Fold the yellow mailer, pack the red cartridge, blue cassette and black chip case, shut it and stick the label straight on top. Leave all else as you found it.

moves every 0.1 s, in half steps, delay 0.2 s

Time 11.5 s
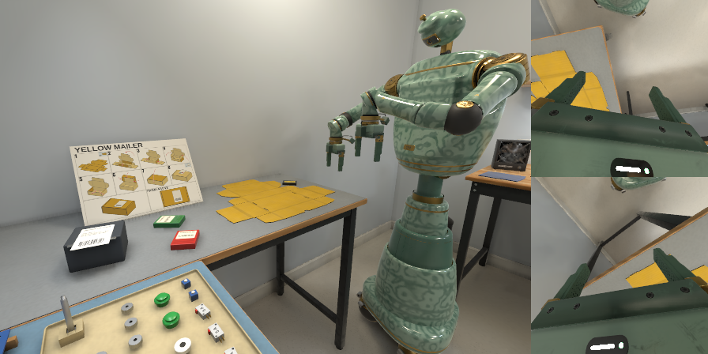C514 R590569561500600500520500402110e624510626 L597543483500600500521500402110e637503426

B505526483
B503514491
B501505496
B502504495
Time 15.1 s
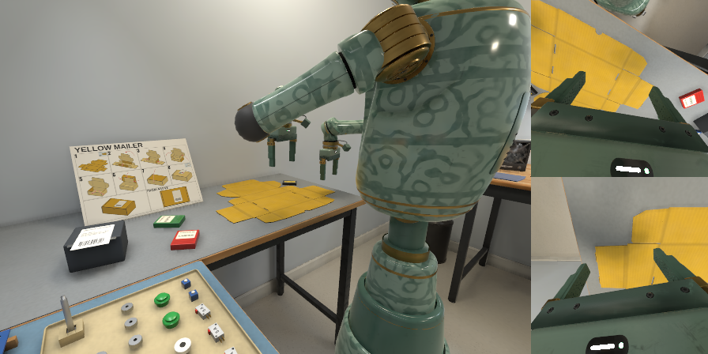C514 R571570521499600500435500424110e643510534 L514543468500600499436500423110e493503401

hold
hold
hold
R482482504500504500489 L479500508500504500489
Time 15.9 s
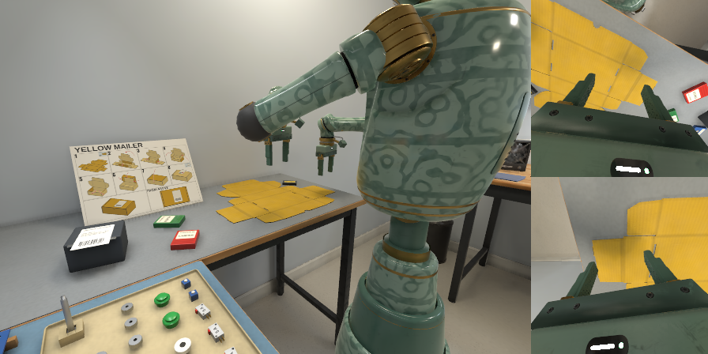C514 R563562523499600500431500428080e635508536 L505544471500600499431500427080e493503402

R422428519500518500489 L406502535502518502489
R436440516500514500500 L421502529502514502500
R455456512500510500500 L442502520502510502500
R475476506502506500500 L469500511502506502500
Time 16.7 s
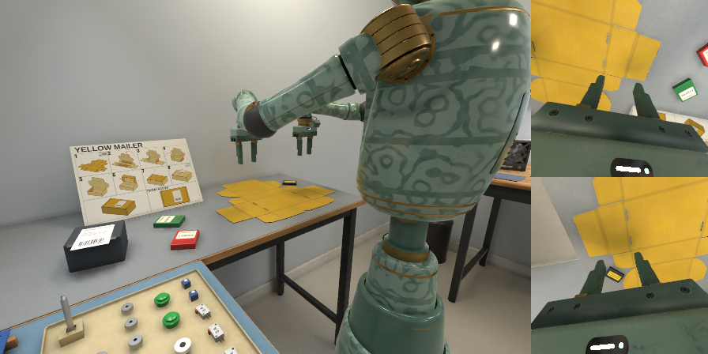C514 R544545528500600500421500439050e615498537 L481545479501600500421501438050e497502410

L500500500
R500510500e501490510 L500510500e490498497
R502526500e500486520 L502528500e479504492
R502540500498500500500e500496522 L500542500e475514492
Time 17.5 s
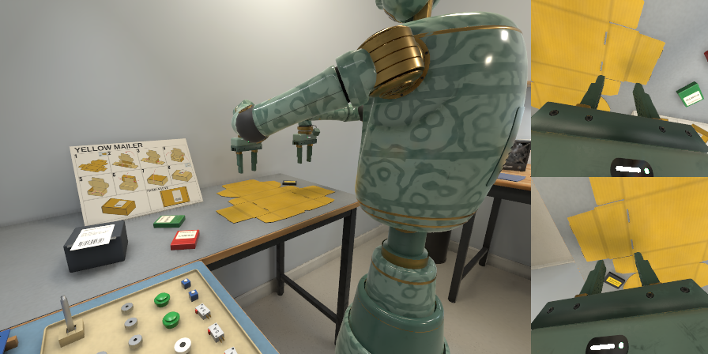C514 R544556528500600500421500439050e615498542 L481556480500600500421500438050e491506409

R502502500e497490506 Le488492497
hold
hold
hold
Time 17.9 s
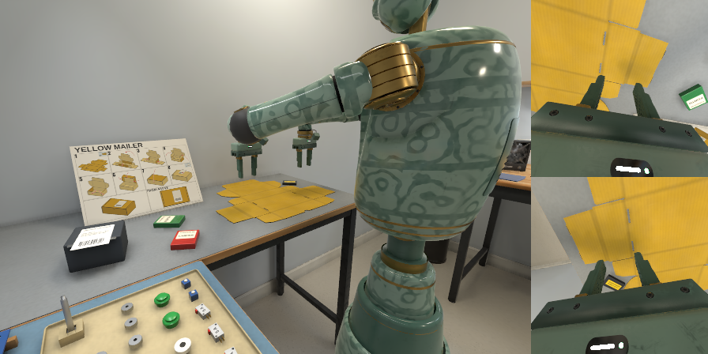C514 R544558528500600500421500439050e615497544 L481558479500600500421500438050e489505408

hold
R500518500 L502518500
R502536500 L502538502
R504554502502502500500 L500556504500502500500
R502566504 L499568506
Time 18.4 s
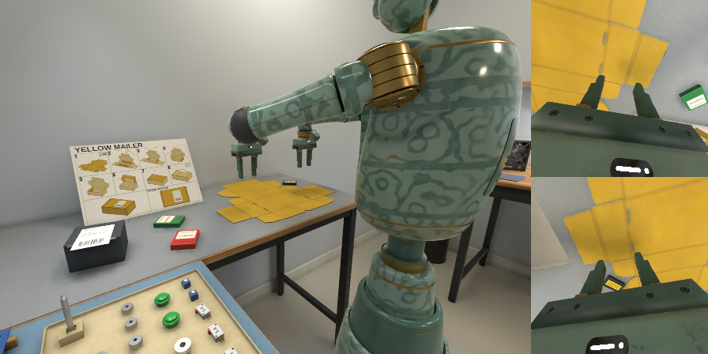C514 R544561528500600499421500438050e615500543 L481561479500600500421500439050e490508408

R502572504 L501574506
R504572504500502500500 L501574506
R504572502 L502574504500502500500
R504568502 L502572504
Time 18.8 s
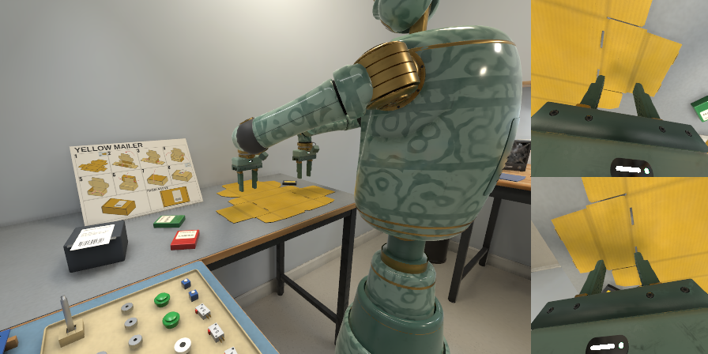C514 R544575529500600500420500439050e614508541 L481576481500600500421500439050e494515411

R502552502 L500556504
R502534500 L500538502
R502524498 L502526500
R500518500 L500520498
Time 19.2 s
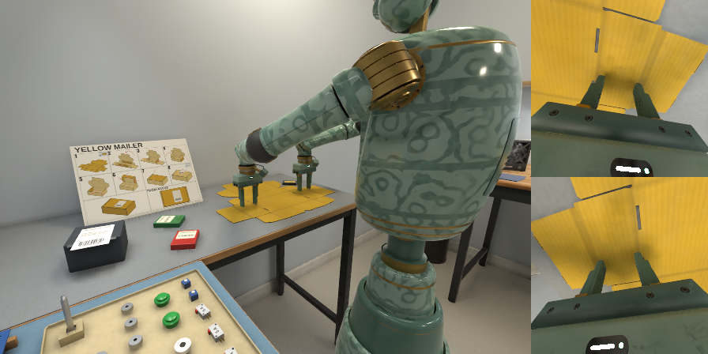C514 R544589530500600500420500440050e614514538 L481590482501600499420500440050e499520414

R500514500 L500518500
R498514496 L500518496
R494512479 L496518480
R490512461 L492518459
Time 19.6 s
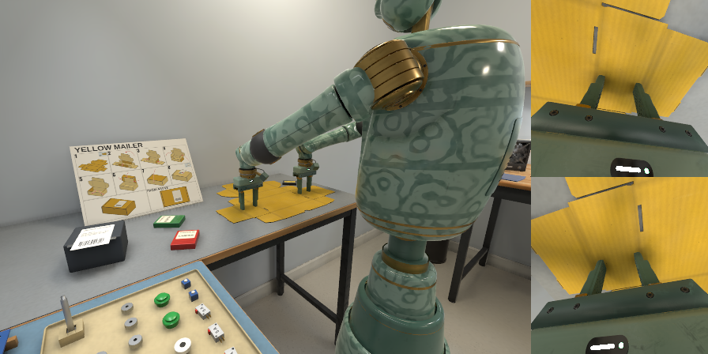C514 R545590530499600500420500440050e614515538 L481592482500600500420500440050e500520415

R489514445 L489518443
R492514441500500498500 L490518437
R500514442 L496520439
R507514444 L502520442
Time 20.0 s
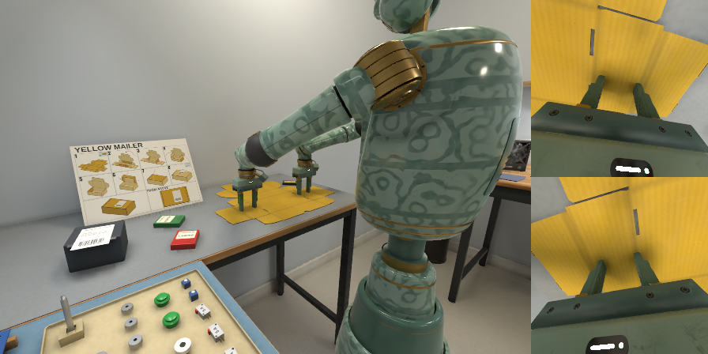C514 R543590523499600500420499440050e611516536 L480591475499600501420500440049e495522405

R515514447 L512520443
R519514448 L518520441
R527514448 L525520444
R530514455 L529520449
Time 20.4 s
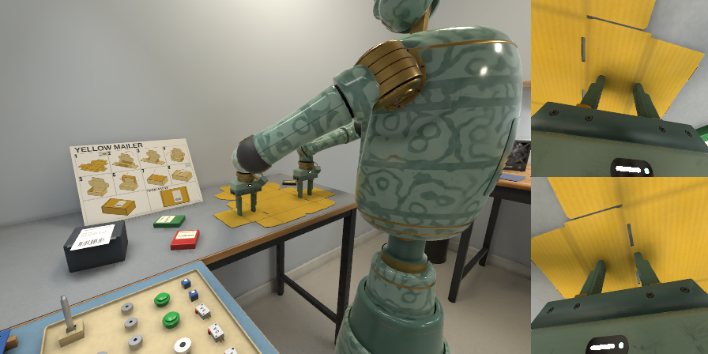C514 R544590513499600501420499440050e611517536 L481591465499600501420500441050e492523394

R521514472 L522520464
R512514483 L512520481
hold
hold
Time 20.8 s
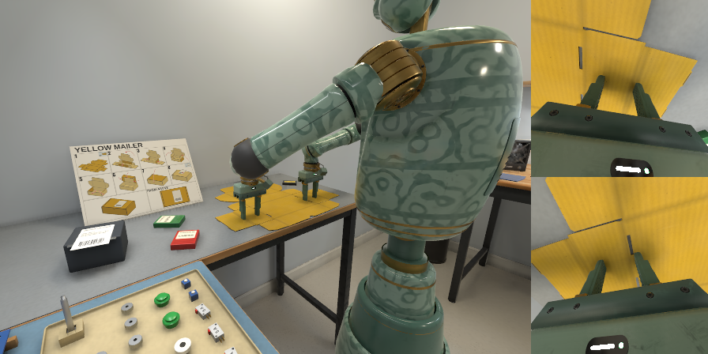C514 R548590506499600501420499440050e612517536 L484591458499600501420499440050e491523388

R518512476 L519520474
R532512461 L532520457
R536512455 L537520449
R534512457 L535520451
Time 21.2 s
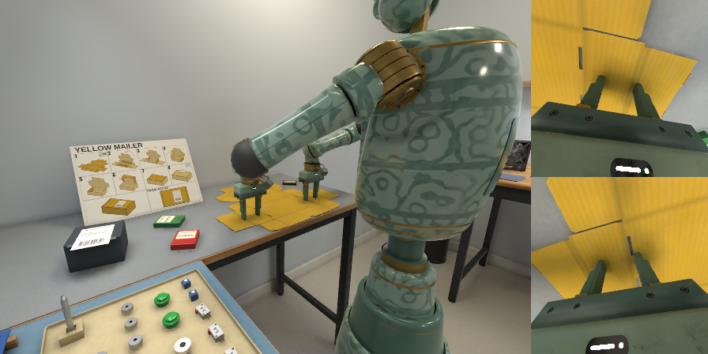C514 R549590504499600501420499440050e613518536 L486591456499600501420500440050e491523384

R523512472 L523520466
L514520481
hold
hold
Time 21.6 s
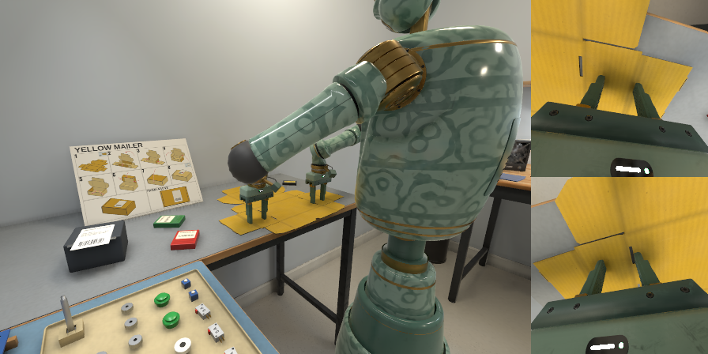C514 R554590498499600501420499440050e614518536 L491591450498600501420499440050e490524379

R504494496 L507502491
R502476500 L505482494
R490464517500500500500 L495466506
R483468534498500502500 L486462519
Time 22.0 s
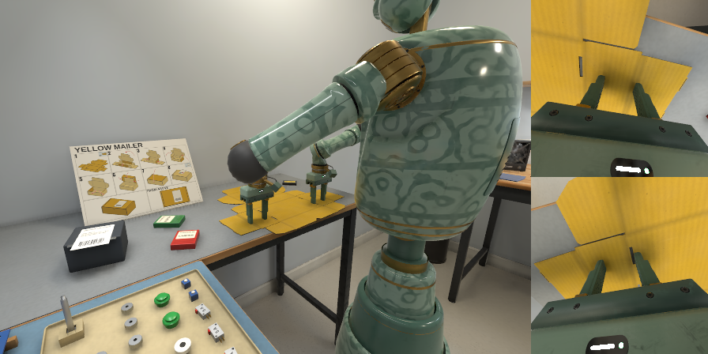C514 R555589497500600500420500440050e614517536 L491591449500600500420500440050e490523379

R472482560498498504500 L470476543502498496500
R464496581498498504500 L451492566
R461500591496498504500 L444498577502498496500
R461500593498496504500 L444498577505496494500
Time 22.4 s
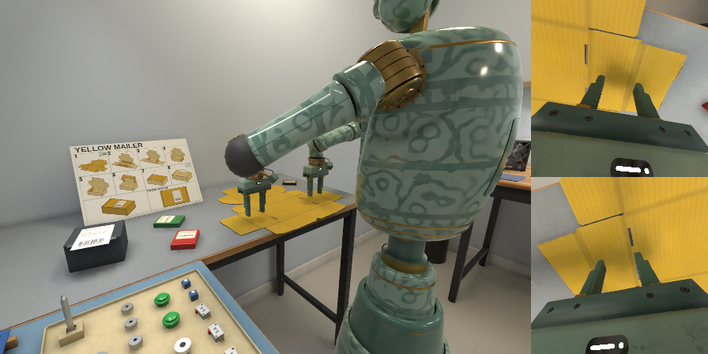C514 R550584507498600499420498439050e615513539 L486585456502600501420502439050e489520387

R461502587498496504500 L445502573504496496500
R464506577498498504500 L451506566504498498500
R477520550 L470520543
R490532523500500502500 L484530521
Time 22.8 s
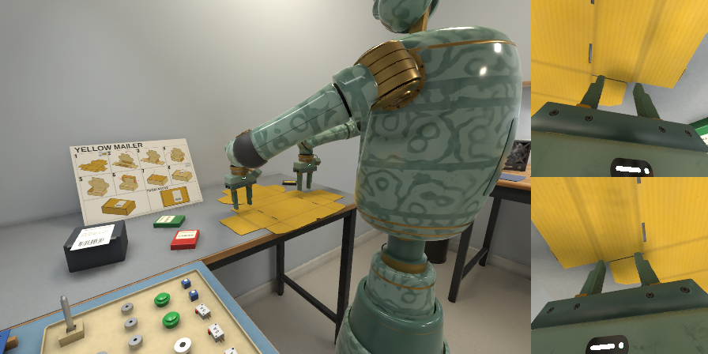C514 R541584527496600496422494438050e613513538 L474585472506600503422506438050e493518406

R495534506 L496532504
R500528500502500502500 L500528498502500500500
R502516498 L500516500
hold
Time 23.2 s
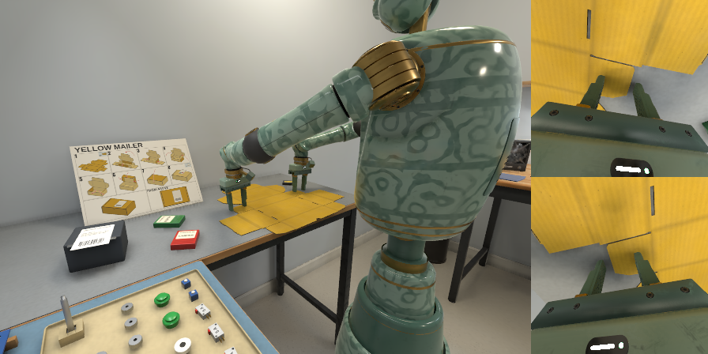C514 R539591532495600495422493438050e611516536 L471591476506600504422507438050e497519411

L500510500
hold
R500510496 L502508500
R495506489 L508506501
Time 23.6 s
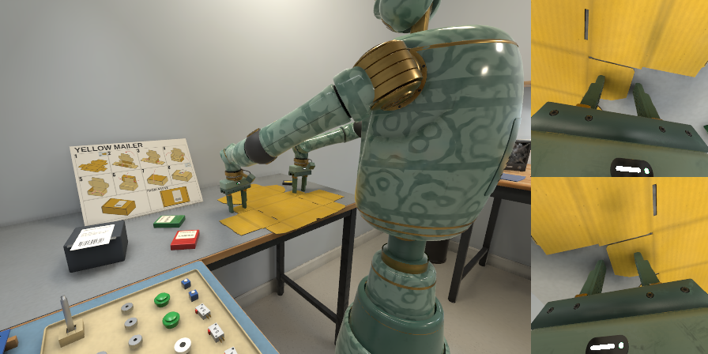C514 R539591532495600497422494437050e611516536 L471592476505600504422506438050e497519411

R492502483498498500500 L514502501500498498500
R486502479 L520502504
R486500483 L518500506
R489488487498500504500 L514488505502500498500
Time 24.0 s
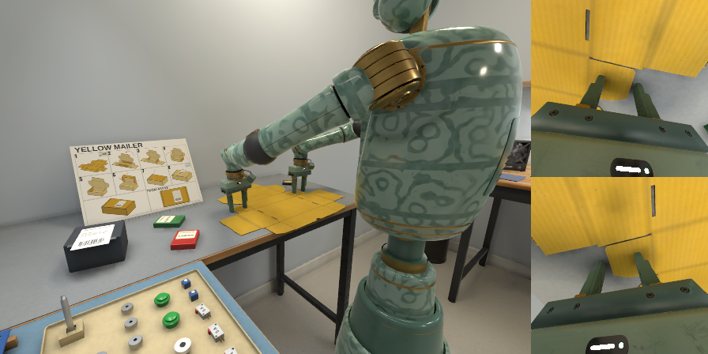C514 R538591531496600497423494437050e609516536 L472592477505600503423506437050e497520410

R491476489 L511476507504500496500
R489468487493500507500 L513468509507500493500
R487468485491500509500 L517468512507500491500
R485468485491500511500 L519468514509502489500
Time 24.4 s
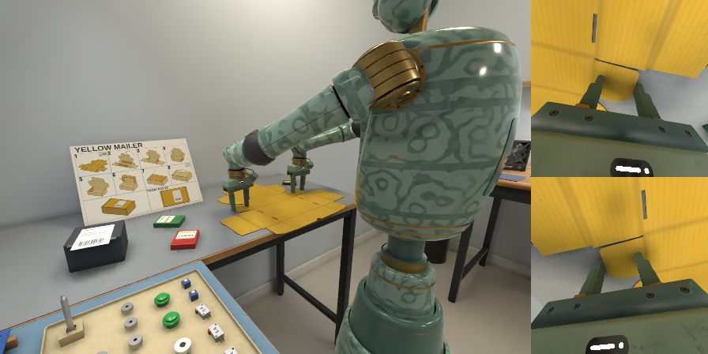C514 R536588530495600496423494437051e610514536 L473589477505600504423507437051e495519409

R482470482491500511500 L521470516509502487500
R480472480491500511500 L522474518509500487500
R478474478489500513500 L524476518511500489500
R474476475489500515500 L530476523513502485500
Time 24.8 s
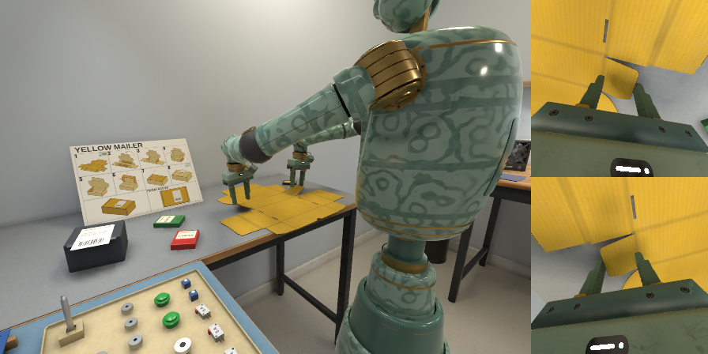C514 R535581528489599492423487437052e611512538 L475582478511599508424514437052e494517407

R471478471486500517500 L534478525514502483500
R465482468484500517500 L538482528514502481500
R463488466484500517494 L539488530514502481494
R459496464484500519500 L541496532514500481500
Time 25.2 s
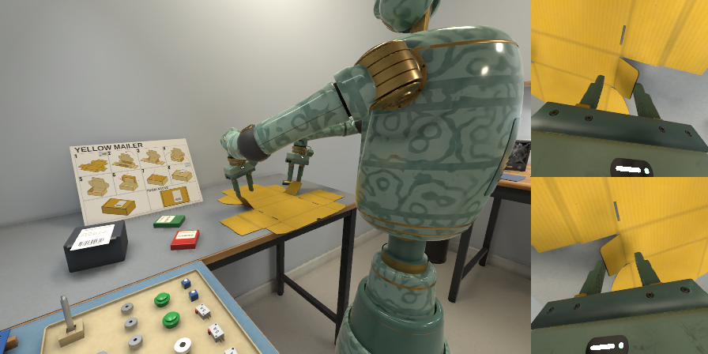C514 R530574525480597485425475439051e612511539 L480575482519597516425524439051e493517406

R459506464484500519497 L541506532514500481496
R463518466487500515500 L539516530512500481500
R469528471489500511500 L536526526510500485500
R470532473491500509500 L532530525509500491500
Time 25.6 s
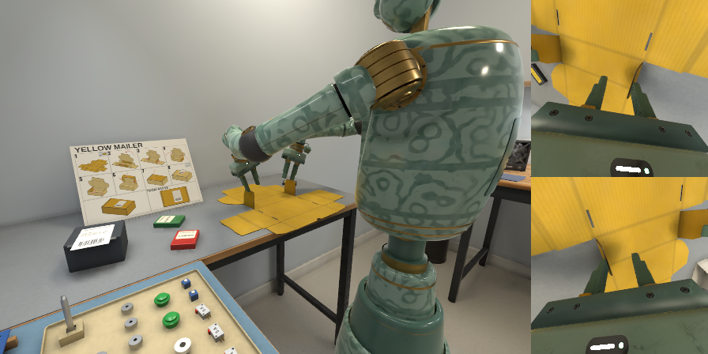C514 R522571518469592476429461442041e610515537 L488572489530592525429539442041e495519408

R476526478 L526524521
R484530482 L521528514
R485534487502500498500 L517536512498500502500
R489540491505500494500 L511542509495500506500
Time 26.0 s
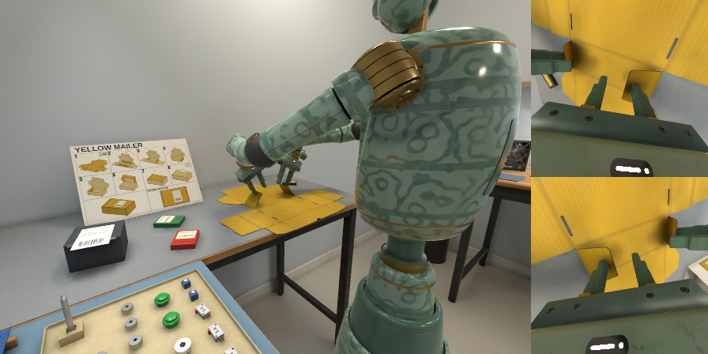C514 R516578513465589471431455444042e607520532 L494579494535589529431545444042e499522411

R493538493507500495500 L509538507495500508500
R496524496504500496500 L506522503
R502502500502500498500 L500502498498500502500
R513472507505500494500 L489472487495500506500
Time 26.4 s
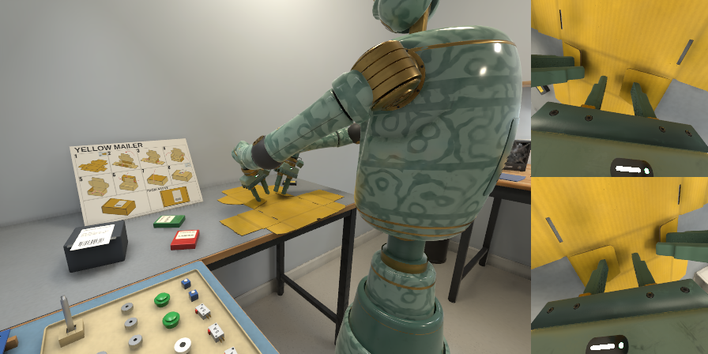C514 R514586511468591474429459442042e602522529 L496587496532591526429541442042e502524415

R529442517509500489493 L476442476491500511493e464470476
R541424512514500483500 L480424462486500517500
R544424504516500481500 L488426457484500519500
R528452501509500487500 L495454471489500513500
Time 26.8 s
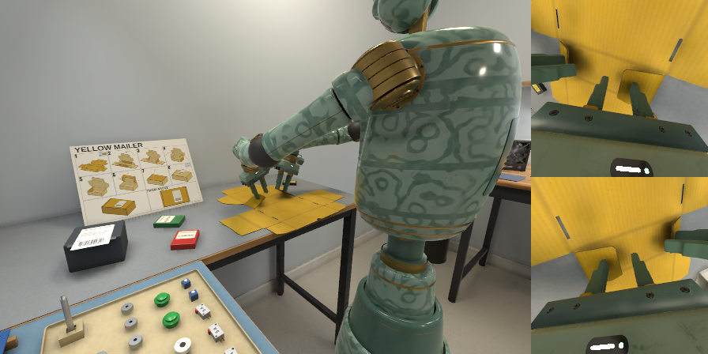C514 R518578513474594479427466440035e604515534 L493579492526594521427534441035e496519410

R510482501503500494500 L499484490
R502498500 L500498498
L500498500
hold
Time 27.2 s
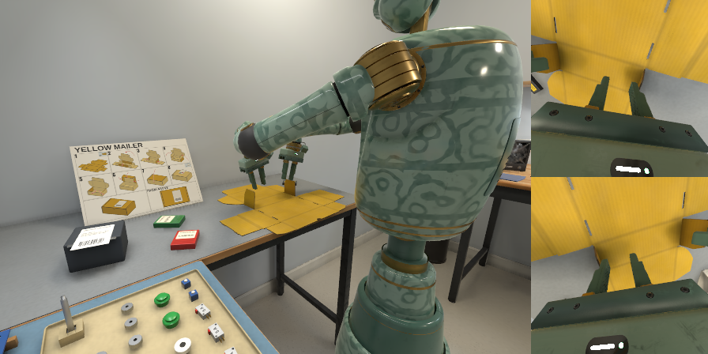C514 R523570513481597485425475439035e604510536 L492571487518597516425524439035e493516408

hold
R500498498 L502498500
R500498496 L502498500
hold
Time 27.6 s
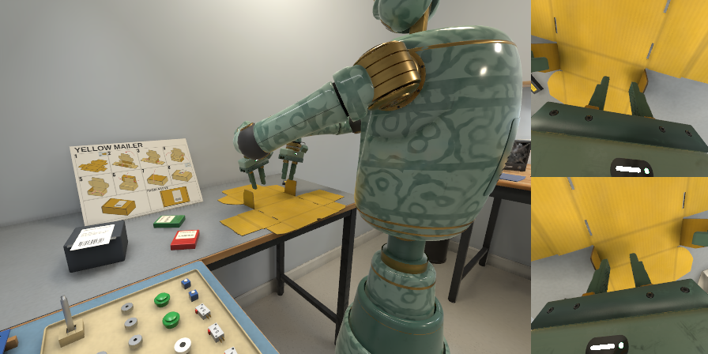C514 R523570513481597485425476439035e604510536 L492571487519597515425524439035e493516408

hold
R502498500
hold
R503504492498500496508 L509500491502500502497
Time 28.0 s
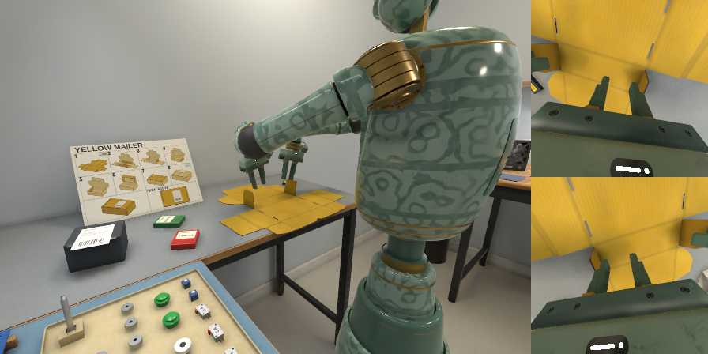C514 R523569513481597485425476439035e604510536 L492570487519597515425524439035e493516408

R504512476497498488500 L522504476506498505500
R508520459496498480517 L538512459509496509494
R512528443493496471500 L552516443511496511500
R514534435491496467514 L562516436513496511494
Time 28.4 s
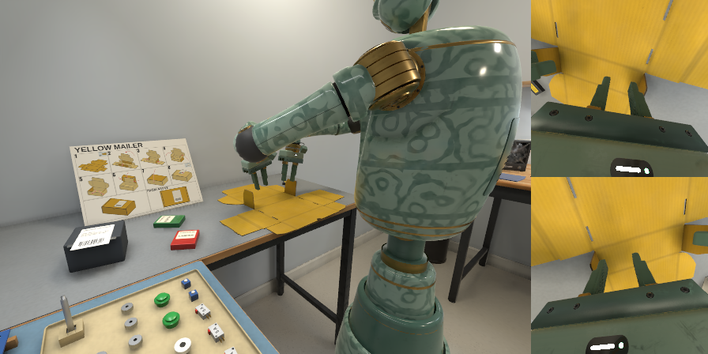C514 R524572508489598483424481438057e600510534 L497572483515597519425524438026e491518400

R514534433491496467500 L565516434515496513500
R514534441491496469509 L563518434515494513494
R511538451492496475500 L562516436515494513500
R509542467496498483500 L564518436515496513495
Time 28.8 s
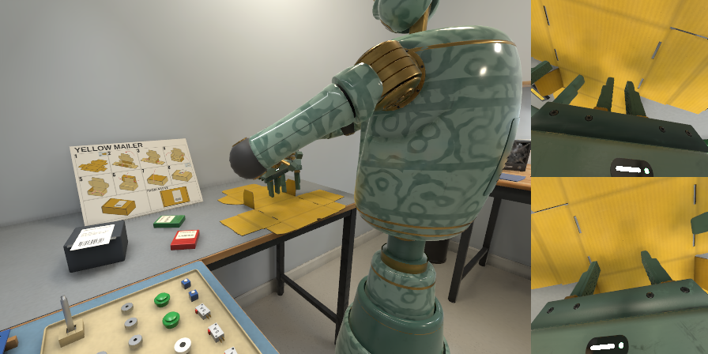C514 R527580495514596476423496437080e588513525 L510575469503595530425522438014e491524383

R505544486 L564518436515496513500
R502540498 L564516436515496513500
R500530500500500500500 L562514436515494513500
R500518500 L558518439513494511492
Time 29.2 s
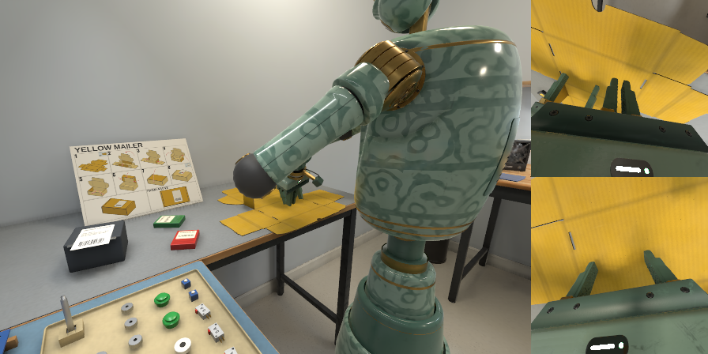C514 R528589490522594474423500436080e584517518 L524579454492591541424521438008e496531368

R502516500 L549526446509496509500
L538534459505498507500
L527540468
L518544476
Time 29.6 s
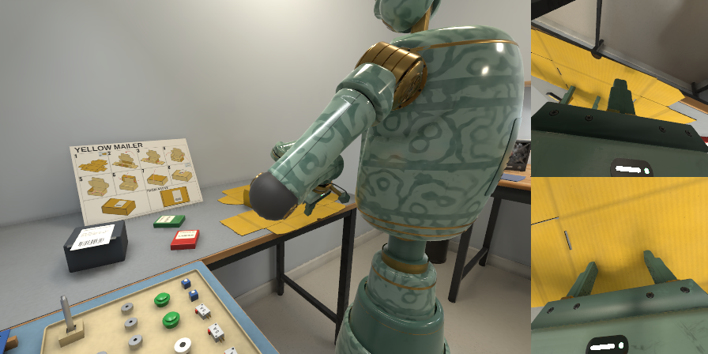C514 R527590490522594474423500436080e584518517 L536584443484587547425521437000e504537357

L510544485
L502542496
L496542504
L489532513
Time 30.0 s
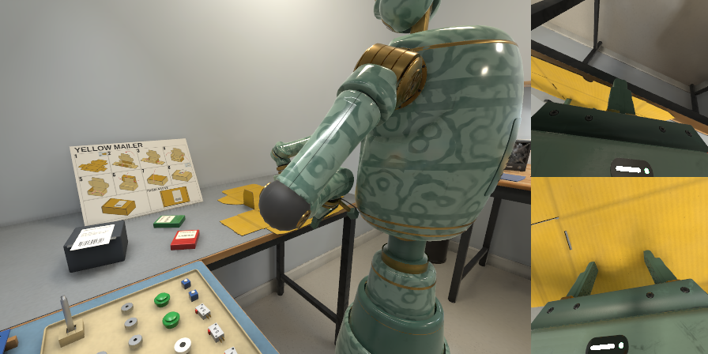C514 R527590490522594474423500436080e584518517 L539594439484587547425520437000e508538354

L482514520
L482494520
L487476515e485490511
L491464511e485488509
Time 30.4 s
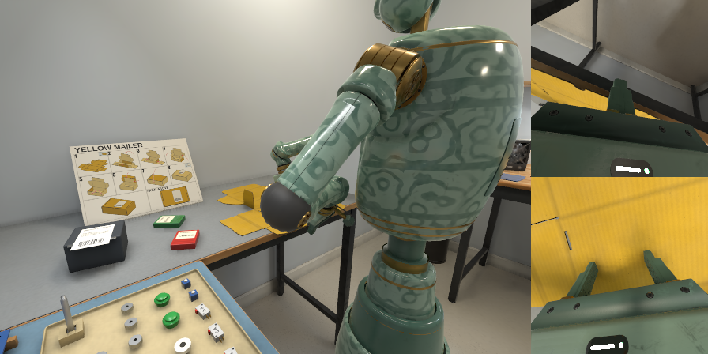C514 R527590490522594474423500436080e584518517 L536597442484587547425520437000e507539356

L489458511502500500500e487490507
L486456517
L482454520
L477456526
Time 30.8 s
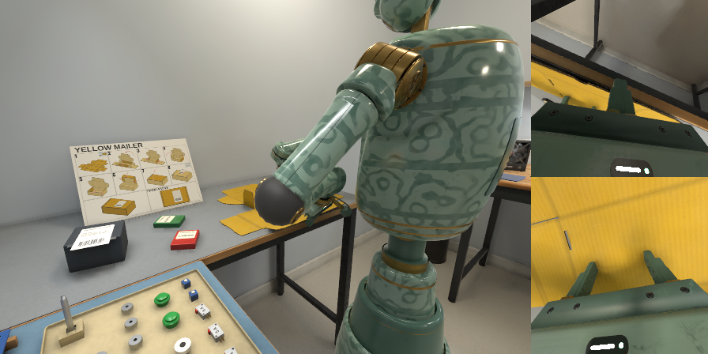C514 R527590490521594474423500436080e584518517 L535589444485587547425521437000e504537358

L475460532
L470468535
L466474539
L464482543
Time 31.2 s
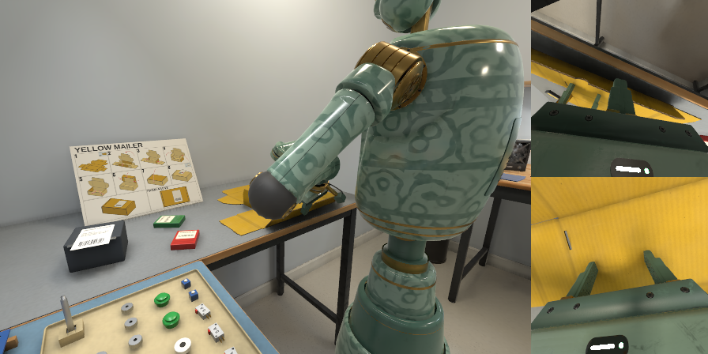C514 R527590490521594474423500437080e584518517 L530581449485587548425521437000e501535362

L462492545e483488532
L464500543
L464508541
L466516537
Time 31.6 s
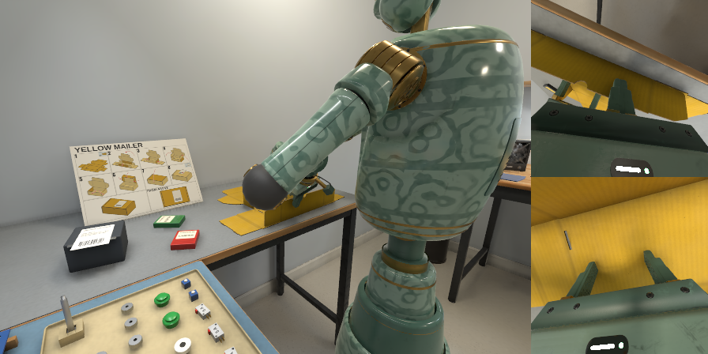C514 R527590490521594474423500437080e584518517 L523579458485587548425521437000e498533368

L471522533
L478520524
L487510513
L498498502
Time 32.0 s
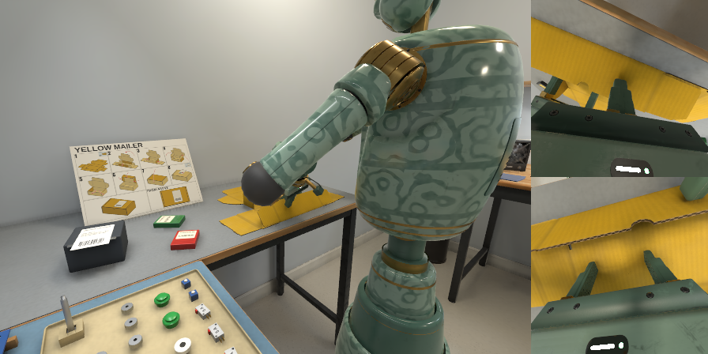C514 R527590490521594474423500437080e584518517 L518583464485587548425521437000e498533372

L505488490
L518480476
L530476461
L537482447
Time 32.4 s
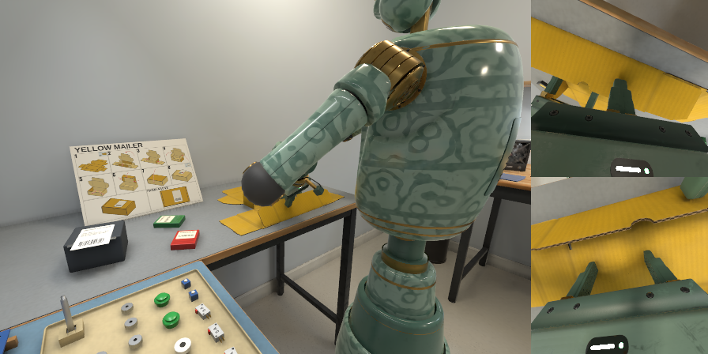C514 R527590490521594474423500437080e584518517 L520580461484586548425521437000e498533370

L536492439e504496456
L516502435496500500500
L486510434494502501500
L464518438492502503500
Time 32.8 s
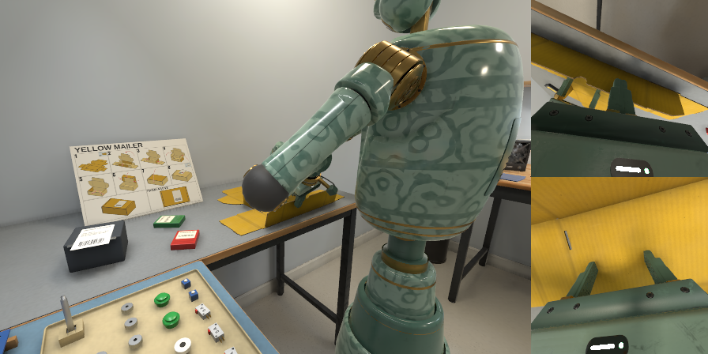C514 R527590490521594474423500437080e584518517 L527578449484587547425520437000e499532361

L451522445490500503500
L444526454490500503500
L443530462490500501500
L449528471492500501500
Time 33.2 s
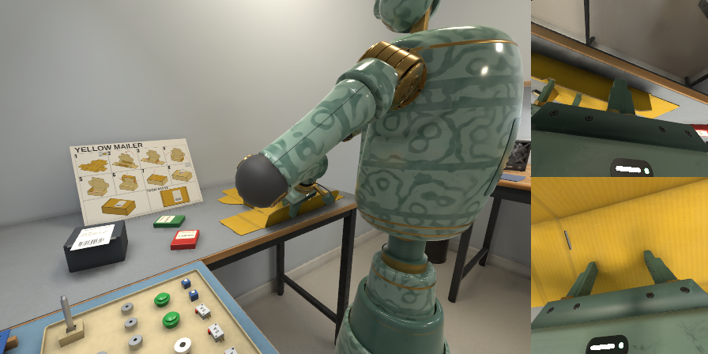C514 R527590490521594474423500437080e584518517 L517583436482589542424514437000e497524349

L460522478494500501500
L475514486
L488508495
hold
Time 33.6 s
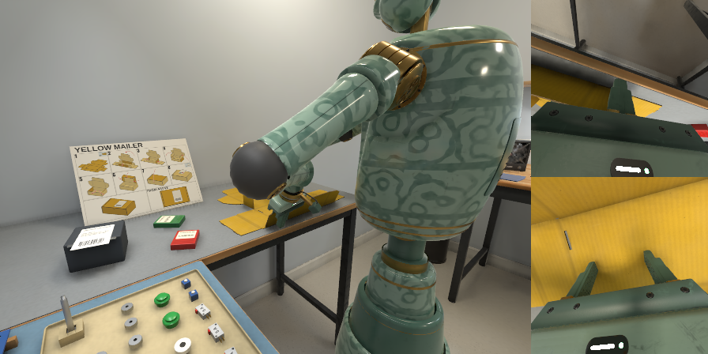C514 R527590490521594474423500437080e584518517 L509587431482591537424511436000e496520345

L500500500
hold
L494500503500502500500
L481500506500502498500
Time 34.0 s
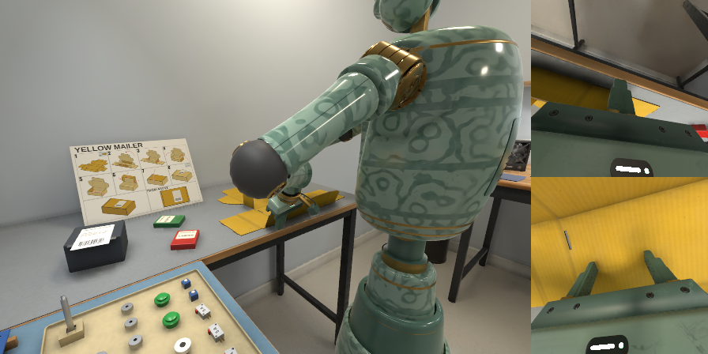C514 R527590490521594474423500437080e584518517 L509588431482591537424511436000e496519344

L470502515503502494500
L467502529507502491500
L470500541509500487500e486492517
L477500548508500485500e485496529
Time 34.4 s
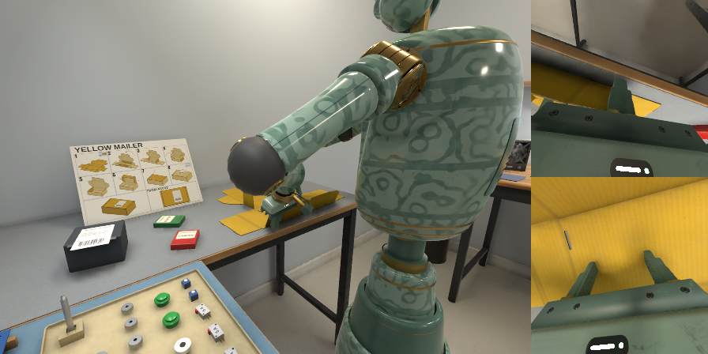C514 R527590490521594474423500437080e584518517 L503588434486591540423515438000e495518345

L485500551500502484500
L497500550489504485500
L507498549483506484500
L514498546479508484500
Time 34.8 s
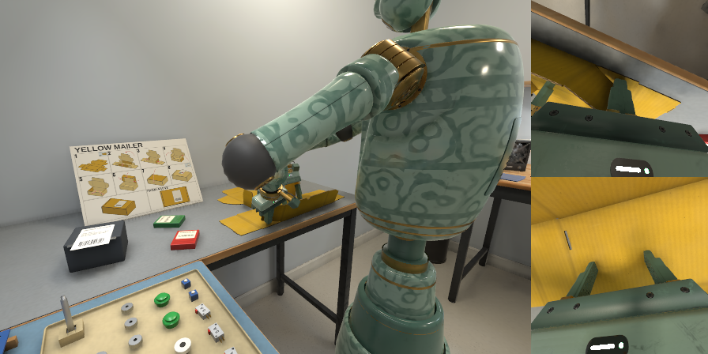C514 R527590490521594474423500437080e584517517 L500588444497592540425524438000e491518354

L514496546477508484500
L510496547479506484500
L516496542481506486500
L531498531483506486500
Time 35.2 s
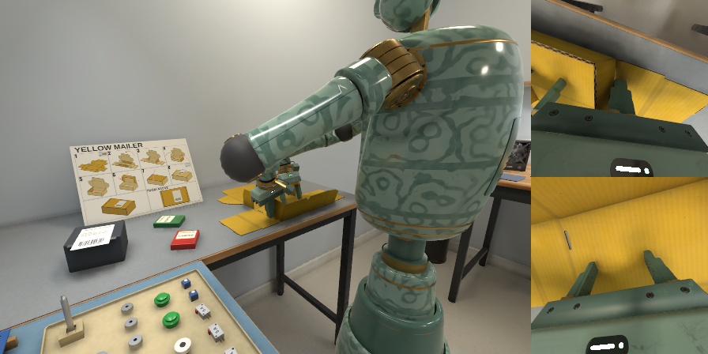C514 R527590490521594474423500437080e584517517 L503587454510596525425524439000e488519371

L542498518487504489500
L550500505
L549502493498502498500
L544502484
